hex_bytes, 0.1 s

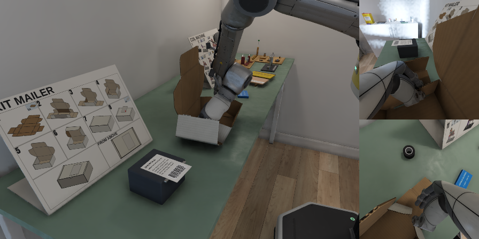R 169 412 1108, -18 68 -71, 8 73 68, 27, tips 15 29 134, 25 71 135, 7 72 135, -11 73 132. L 58 453 842, -43 85 31, 39 -13 91, 0, tips 17 -41 134, 25 -56 135, 7 -56 135, -12 -53 131. Base. Camera 1282, 0 45 89, 100 0 0

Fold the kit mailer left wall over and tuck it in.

8017C187C854880872D0B80287B7E38037BD7F08007DE7EC800800800800806800800800800FEE800800800800800800800800800800800800800800800
